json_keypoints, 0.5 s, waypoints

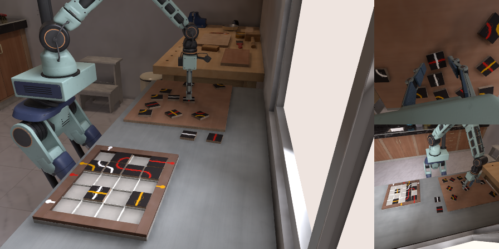R 516 240 55, 0 0 -100, 18 -98 0, 70. Base. Camera 761 -1087 573, -17 88 -45, 98 19 2
{"arm": {"points": [516.2, 240.1, 174.8, 507.6, 284.4, 54.8, 524.2, 195.7, 54.7]}, "base": [0.0, 0.0, 0.000]}

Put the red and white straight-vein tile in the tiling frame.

{"arm": {"points": [516.7, 240.0, 159.9, 508.0, 284.3, 39.9, 524.7, 195.6, 39.9]}, "base": [-0.4, -0.3, 0.000]}
